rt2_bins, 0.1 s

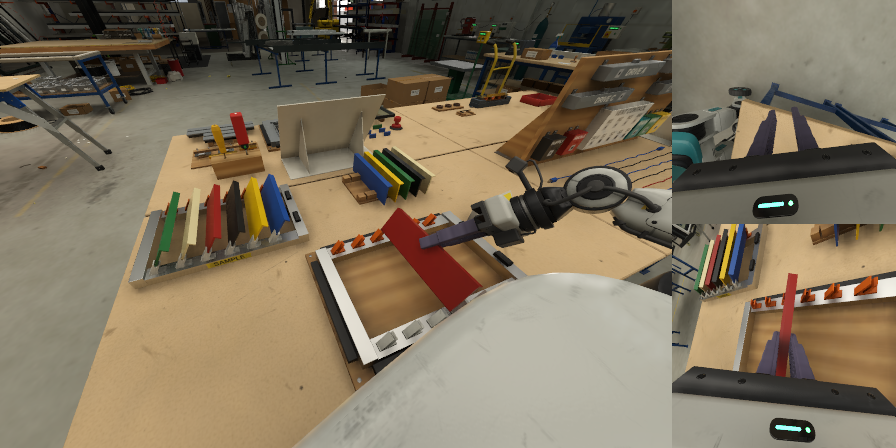R 298 -407 116, 57 39 -72, -18 -80 -58, 17. L 391 350 168, 0 0 -100, 97 22 0, 29. Base. Head -34 43. Camera 139 -47 488, 60 -41 -68, -57 -82 0

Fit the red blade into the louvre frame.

0 128 129 126 128 128 128 255 128 128 128 128 128 128 197 128 128 128 128 128
